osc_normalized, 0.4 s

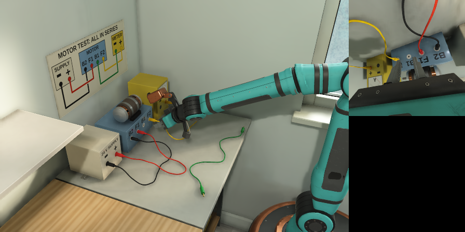R 729 -28 100, 74 -24 -63, 32 95 1, 30. Camera 270 1042 854, 29 -80 -52, -94 -34 0

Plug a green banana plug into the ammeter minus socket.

[-0.450, -0.271, -0.039, -0.004, 0.005, -0.440, 0.45]
